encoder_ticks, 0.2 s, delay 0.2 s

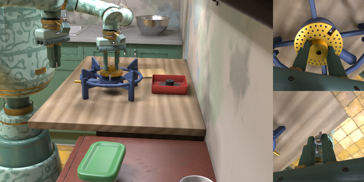R joints 110 39 -102 130 -112 97 -113, 344 -128 179, 0 0 -100, -11 -99 0, 14. L joints 75 38 -75 117 118 -123 75, 403 142 110, 0 0 -100, -69 -72 0, 33. Torso joints 352. Base. Camera 1098 -969 473, -43 84 -34, 88 47 2
3305,2488,891,3529,769,3148,760,14,2898,2481,1195,3385,3394,649,2898,33,352,0,0,2048

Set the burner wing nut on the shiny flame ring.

3305,2488,891,3529,768,3148,760,0,2880,2481,1195,3384,3371,658,2889,23,352,0,0,2048
